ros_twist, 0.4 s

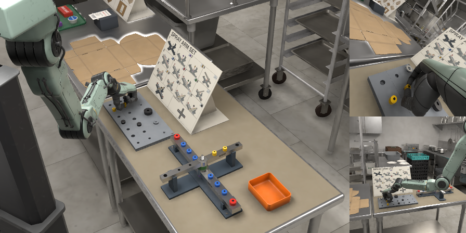R 659 203 22, 8 0 -100, 100 -6 8, 2, tips 22 40 127, 24 70 129, 8 52 84, -13 49 75. Base. Camera -636 -864 1265, 66 42 -62, 50 -86 -4

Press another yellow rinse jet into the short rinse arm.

twist: {linear: {x: -0.064, y: -0.117, z: 0.105}, angular: {x: 0.00, y: 0.00, z: 0.00}}
gripper: {position: 0.000}
thumb: {thumb_x: 0.001, thumb_y: 0.002, thumb_z: 0.000}
index: {index_x: 0.001, index_y: -0.003, index_z: 0.000}
middle: {middle_x: 0.000, middle_y: 0.000, middle_z: -0.010}
ring: {ring_x: 0.000, ring_y: 0.001, ring_z: -0.007}
cmd_vel: {linear: {x: 0.000, y: 0.000}, angular: {z: 0.000}}
